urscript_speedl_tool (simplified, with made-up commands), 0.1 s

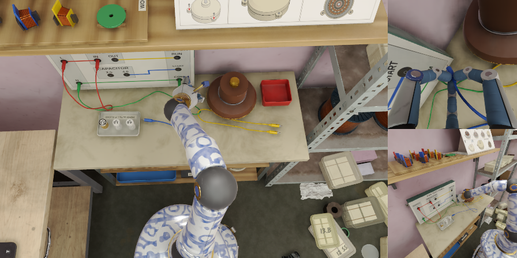R -19 1047 566, 16 73 67, 10 66 -74, 7, tips 0 -11 131, 10 5 132, -11 6 132. Base. Camera 1129, 0 93 36, 100 1 0

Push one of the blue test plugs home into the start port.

speedl(in_tool([-0.045, -0.069, -0.112, 0.42, 0.14, -0.52]), a=5)
rq_move(255)
set_thumb([0.000, 0.000, 0.000])
set_index([-0.005, -0.005, -0.012])
set_middle([0.000, 0.000, 0.000])
set_base([0.000, 0.000, 0.00])
